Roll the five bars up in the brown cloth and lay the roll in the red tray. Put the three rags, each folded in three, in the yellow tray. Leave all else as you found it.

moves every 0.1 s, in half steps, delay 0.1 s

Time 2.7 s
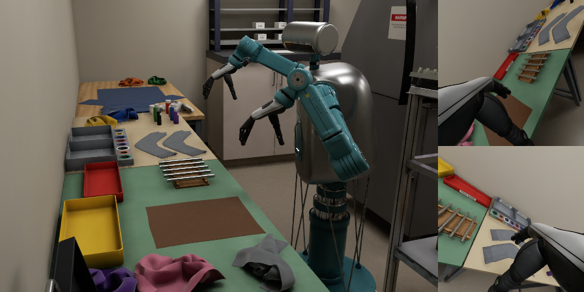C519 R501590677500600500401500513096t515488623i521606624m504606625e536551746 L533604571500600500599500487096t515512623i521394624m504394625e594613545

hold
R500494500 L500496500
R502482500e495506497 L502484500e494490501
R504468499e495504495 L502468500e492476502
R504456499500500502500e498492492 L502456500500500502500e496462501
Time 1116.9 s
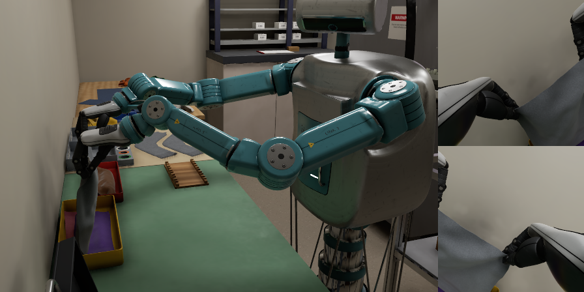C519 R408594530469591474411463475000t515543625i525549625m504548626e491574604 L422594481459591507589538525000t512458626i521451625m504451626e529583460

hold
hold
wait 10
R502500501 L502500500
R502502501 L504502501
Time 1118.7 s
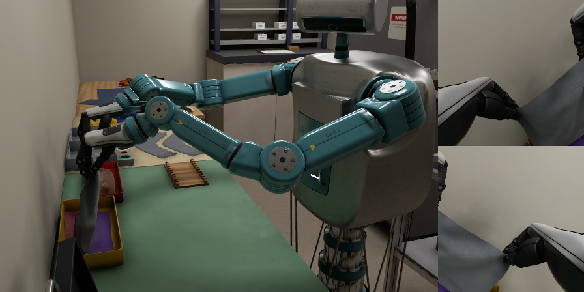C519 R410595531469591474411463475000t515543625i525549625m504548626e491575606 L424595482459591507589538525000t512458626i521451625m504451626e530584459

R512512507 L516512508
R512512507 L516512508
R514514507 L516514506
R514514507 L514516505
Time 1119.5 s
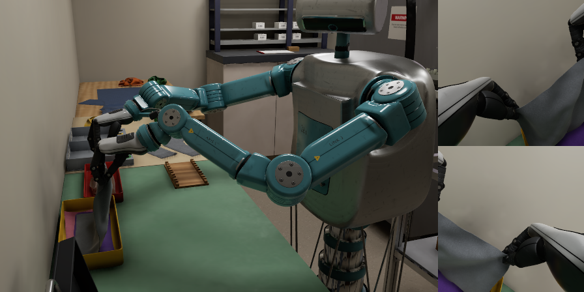C519 R415600534469591474411463475000t515543625i525549625m504548626e493579611 L430600485459591507589538525000t512458626i521451625m504451626e534591457

hold
hold
hold
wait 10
R500498500e497498503 L500498500e497502497
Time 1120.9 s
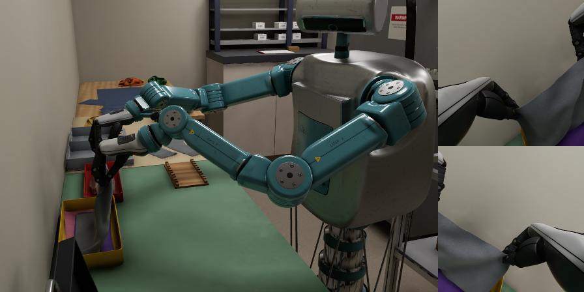C519 R415600534469591474411463475000t515543625i525549625m504548626e493579612 L431601485460591507589538525000t512458626i521451625m504451626e534592457

Re495502503 Le495508495
Re493510504 Le493514496
Re490516502 Le490516494
Re490518502 L500496500e486518495
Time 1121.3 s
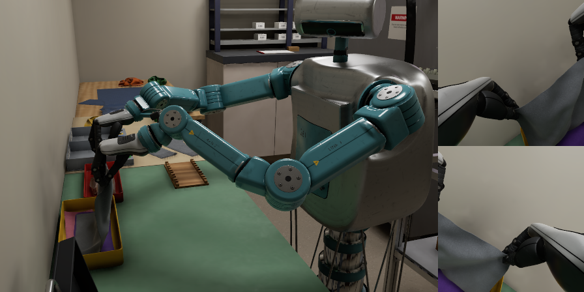C519 R415601534469592474411463475000t515543625i525549625m504548626e492580613 L431601485460591507589538525000t512458626i521451625m504451626e533593457

R500496500e488520503 Le485522495
Re486522501 Le484524494
Re484524502 Le482526494
Re484524502 Le480526494
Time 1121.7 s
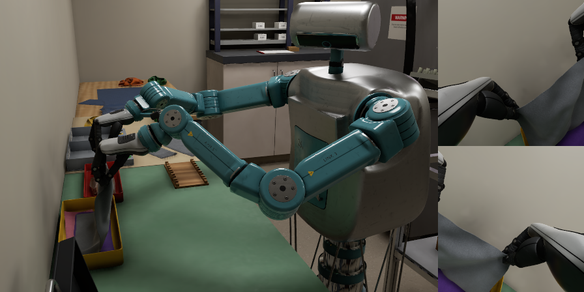C519 R415600534469591474411463475000t515543625i525549625m504548626e490585613 L431600485459591507589538525000t512458626i521451625m504451626e530598456

Re484526500 Le480526494
Re484526500 L500498500e480526494
Re484524500 Le478526495
Re483524498 Le481524496
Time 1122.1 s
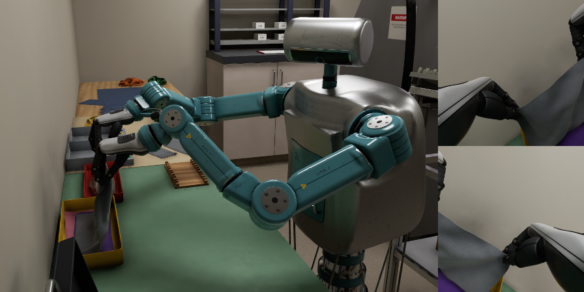C519 R415600534469591474411463475000t515543625i525549625m504548626e486590613 L431600485459591507589538525000t512458626i521451625m504451626e526604454

R500500500e485522497 L500500500e483520496
Re487518499 L500500500e485516497
R500502500e489516498 L500502500e487516499
Re491512498 Le489512498
